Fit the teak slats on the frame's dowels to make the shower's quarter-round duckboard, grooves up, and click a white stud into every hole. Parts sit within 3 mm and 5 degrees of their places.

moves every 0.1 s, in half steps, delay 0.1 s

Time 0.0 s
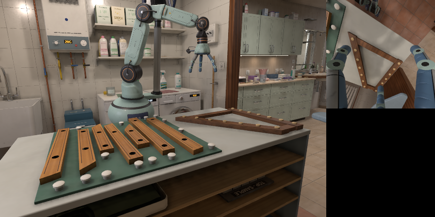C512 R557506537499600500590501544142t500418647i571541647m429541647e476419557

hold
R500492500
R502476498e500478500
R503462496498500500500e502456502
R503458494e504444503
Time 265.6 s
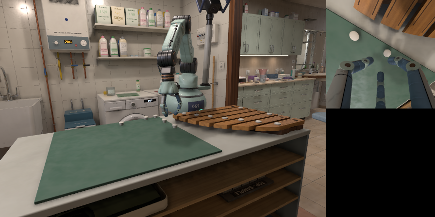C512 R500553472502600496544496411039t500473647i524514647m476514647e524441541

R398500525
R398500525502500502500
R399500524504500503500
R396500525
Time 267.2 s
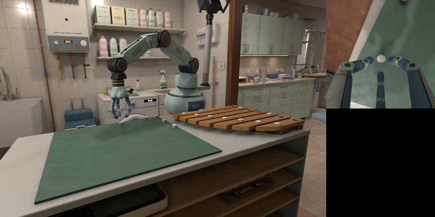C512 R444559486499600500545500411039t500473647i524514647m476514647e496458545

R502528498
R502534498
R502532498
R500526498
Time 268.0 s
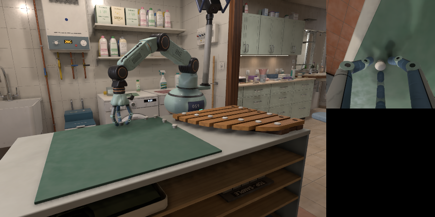C512 R444568485499600500545500411039t500473647i524514647m476514647e495463543

hold
R500498500t500506500i496497500m505497500
hold
R500498500t500506500i496497500m505497500
Rt500506500i495498500m505497500
Rt500506500i495498500m505497500
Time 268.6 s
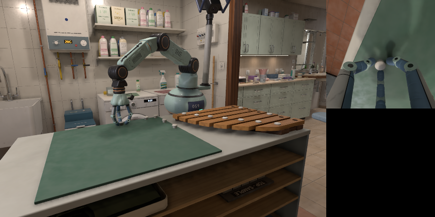C512 R444568485499600500545500411028t500479647i520511647m481511647e495463543

Rt500506500i495498500m505497500
Rt500502499i498499499m502499499
Rt500507496i491495495m509495495
Rt500513493i484490491m516491490
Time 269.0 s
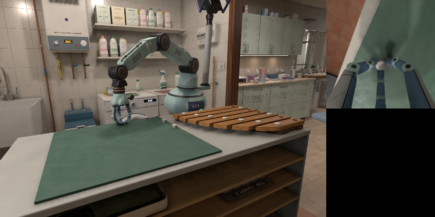C512 R444567485499600500545500411023t500482648i518511647m483510648e495463543

Rt500516492i481488489m520488488
R500488500m519489489
R502464500i481489489
R512442502
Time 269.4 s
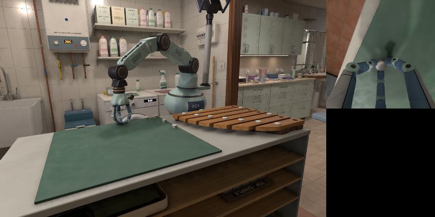C512 R444567485499600500545500411020t500483646i517509646m485509646e495463543

R532430505
R558438506
R584462506
R600486507
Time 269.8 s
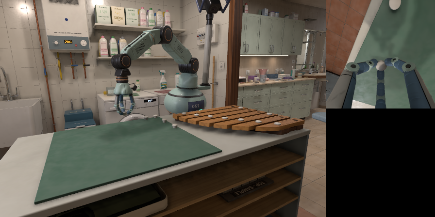C512 R453553486499600500545500411020t500483646i517509646m485509646e503447547

R608496508
R608500510
R608500510
R606500510
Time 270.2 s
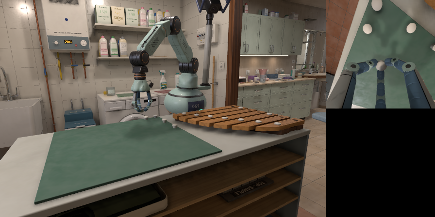C512 R476552488499600500545500411020t500483646i517509646m485509646e516436548

R608502510
R608502510
R606500510
R606500508
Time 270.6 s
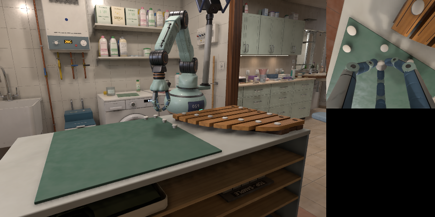C512 R497552490499600500545501411020t500483646i517509646m485509646e526431549

R608502508
R610502510
R606500510
R606500510
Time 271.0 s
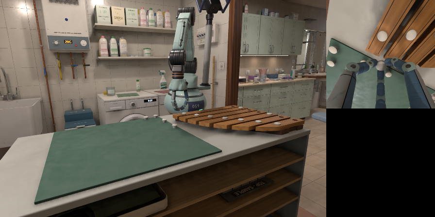C512 R521552492498600500545501411020t500483646i517509646m485509646e538427551

R606502510i480490489m517490491
R608500510
R608500510
R608500510
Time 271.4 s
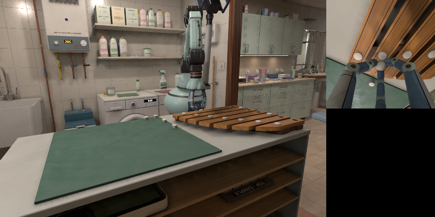C512 R544552494498600500545501411020t500484646i517510646m484509646e549425553

R608502510501500496500m518489490
R608502510
R608500510
R608500510
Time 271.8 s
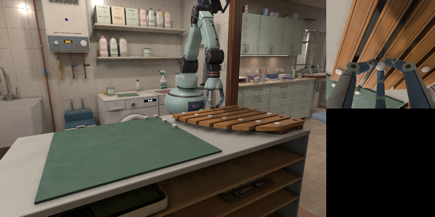C512 R567552496499600500545500411020t500484646i516510646m484509646e559424554

R608500510
R608502510
R608500510
R606500510
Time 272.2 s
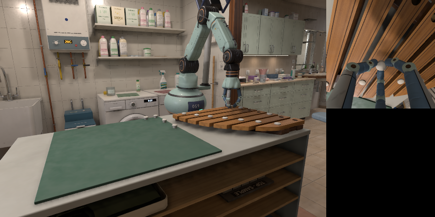C512 R591552499499600500545500411020t500484646i516510646m484509646e570426555

R608502510
R608504510
R606510510i481488489m519490490
R592516507
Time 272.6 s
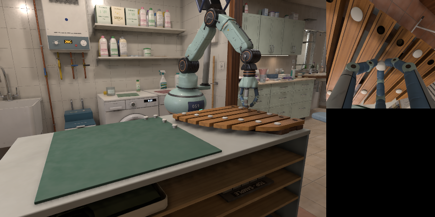C512 R617553501499600500545500411020t500484646i516510646m484509646e585432555

R568516505
R542512505
R518506503
hold
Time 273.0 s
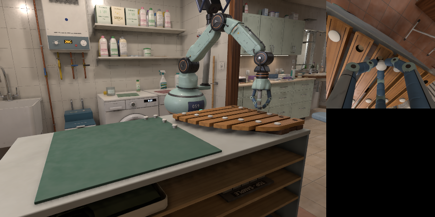C512 R630556502499600500545500411020t500484646i517510646m485509646e590436555

hold
hold
hold
R491510503
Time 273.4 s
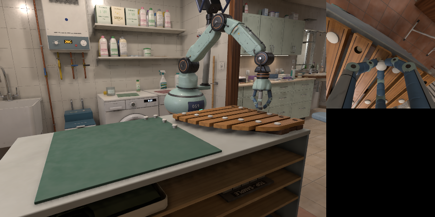C512 R630556502499600500545500411020t500484646i517510646m485509646e590436555

R487522504
R489524502
R496518501
R500510502
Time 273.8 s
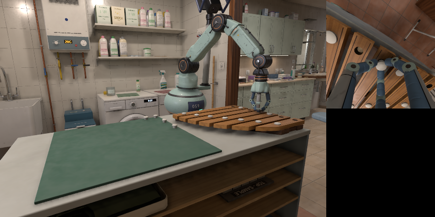C512 R628560503500600500545500411020t500484646i517510646m485510646e590438554

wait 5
Rt500511495i485492492m514492493
Rt500504499i495497498m505497498
Rt500499500i501500500m499500500
Rt500497500i503501500m497502500
Rt500495500i504502500m496502500
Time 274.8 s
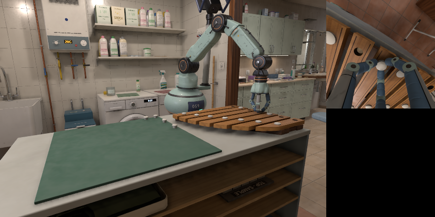C512 R628560503499600500545500411023t500482647i518511647m483510647e590438554

Rt500493500i505503500m495502500
Rt500492500m495502500
Rt500495500i504503500
Rt500499500m497502500
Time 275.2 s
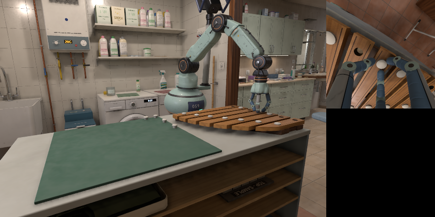C512 R628561503499600500545500411033t500476647i522512646m480512646e590438553

Rt500501500
R500498498m498501500
R501484496t500501500m499500500
R503472492496500497500i498499500m501499500
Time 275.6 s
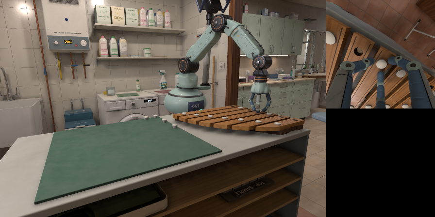C512 R628559503499600500545500411038t500475647i524514646m477514646e590437554

R511480482491500494500i497498500m502499500
R517498470487500494500
R514516476489500494500
R506528491
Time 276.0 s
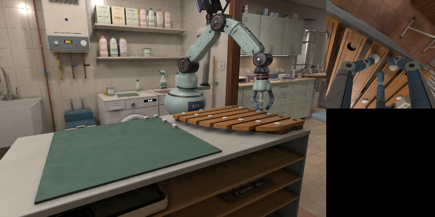C512 R631558498503600493545492411034t500475647i522513646m478513646e590436554

R500532498
R502540498
R503538494t500497503
Rt500495504
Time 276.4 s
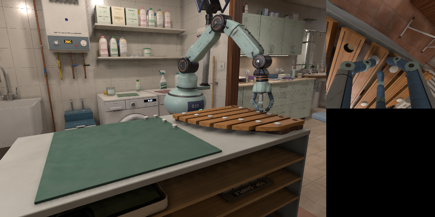C512 R631560499503600493545492411030t500480642i521512646m478513646e590438553

R506534491t500493506
Rt500492506
R506530491t500487507i502501500m498501500
R506510491t500486507
R499488492t500485507
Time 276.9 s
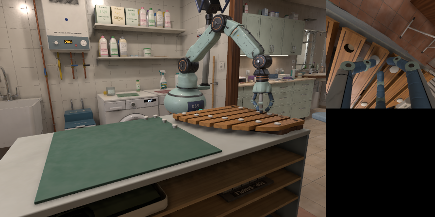C512 R631560499503600494545493411031t500480643i522513646m478513646e590438553

R466476498t500486506
R428470506498500500500t500490503
R403478510t500503498i501500500
R391492508t500508496
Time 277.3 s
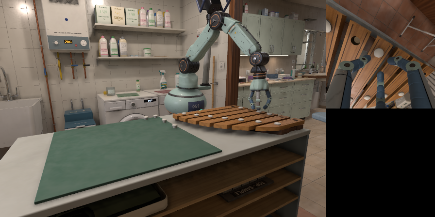C512 R624555498504600493545492411044t500464651i523513646m477514646e585433555

R387500507502500502500
R389502508
R391500508502500502500
R389500508502500502500t500501500
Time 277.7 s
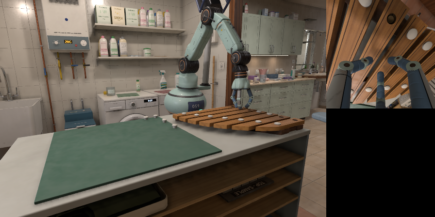C512 R597554500503600493545492411039t500472647i524513646m477514646e571425557

R387500507504500503500
R389500508
R387500507502500502500
R389500508502500502500
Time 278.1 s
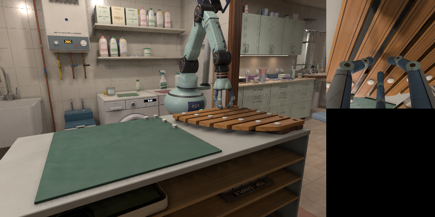C512 R573554502503600495545494411039t500472647i524514646m477514646e560422558

R389500508
R391500508501500504500
R391500508
R389500508504500503500
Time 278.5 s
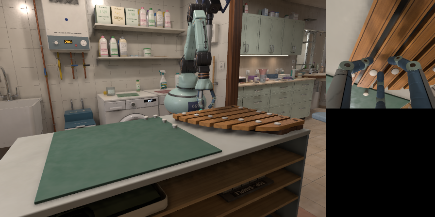C512 R552554504502600495545495411039t500473647i524514646m477514646e551421558

R387500509
R387500509
R391500508501500504500
R391500508
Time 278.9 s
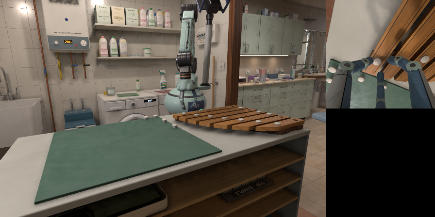C512 R527553506502600497545496411039t500473647i524514646m477514646e540421558

R389500508502500502500
R387500509
R389500508502502502500
R389502508503502505500
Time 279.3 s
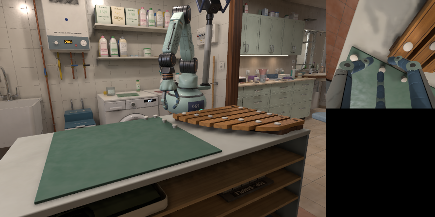C512 R504553507501600498545497411039t500473647i524514646m477514646e528423558

R393512506
R397524507
R418528506
R446524505502500502500
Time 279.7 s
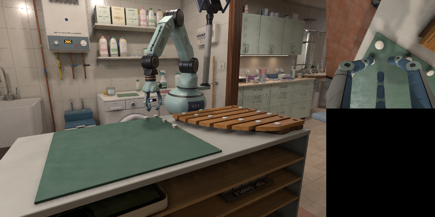C512 R478557509500600499545499411039t500473647i524514646m476514646e513431556

R473516502
hold
R500500500
hold
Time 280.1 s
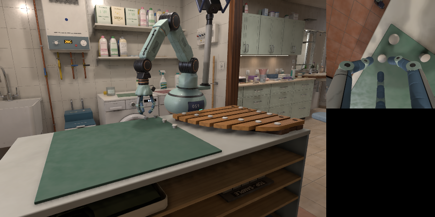C512 R473560510500600500545500411039t500473647i524514646m476514646e511433555

hold
hold
R506518499
R509536497
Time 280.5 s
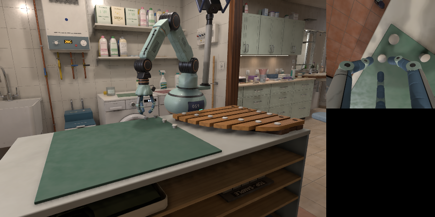C512 R473560510499600500545500411039t500473647i524514646m476514646e511433555

R506540499
R502530500
R502516500
R500504500
